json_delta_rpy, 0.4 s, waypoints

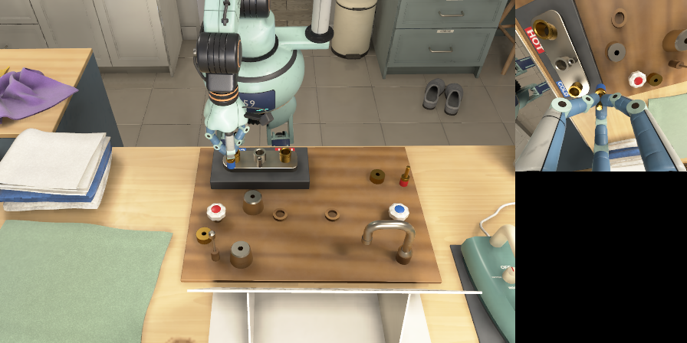R 469 -31 1006, 0 0 -100, 67 -74 0, 2, tips 0 -11 146, 6 4 145, -8 5 146. Base. Camera 1221 68 1738, -68 -3 -73, -2 100 -3

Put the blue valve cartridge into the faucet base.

{"arm": {"position": {"x": -59.8, "y": 2.1, "z": 0.1}, "rotation": {"roll": 0.0, "pitch": 0.5, "yaw": 0.0}, "grip": 0.10, "thumb": {"thumb_x": 0.0, "thumb_y": 19.8, "thumb_z": -11.9}, "index": {"index_x": -21.8, "index_y": -13.0, "index_z": -17.7}, "middle": {"middle_x": 22.8, "middle_y": -14.9, "middle_z": -18.9}}}
